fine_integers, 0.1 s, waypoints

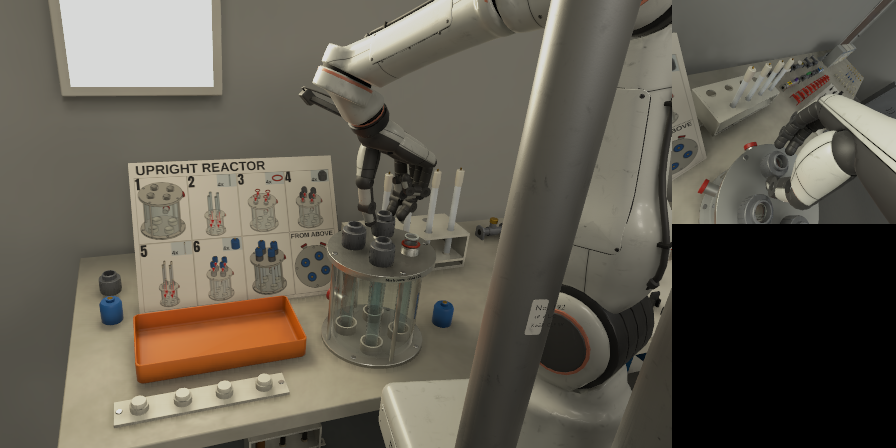R 495 123 241, -1 0 -100, 52 -86 0, 45, tips 21 33 176, 34 100 178, 9 100 178, -14 57 94, -30 56 85. Base. Camera -405 374 642, 89 -16 -42, -15 -99 7
49477,12274,24135,30252,8452,-149,4529,2117,3335,17625,3385,9954,17773,858,10035,17807,-1381,5691,9410,-3003,5558,8474,0,0,0

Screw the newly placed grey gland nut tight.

49364,12201,23895,28144,13956,-2,4545,2160,3435,17626,3386,9948,17775,856,10040,17803,-1387,5688,9420,-2964,5565,8483,43,33,2
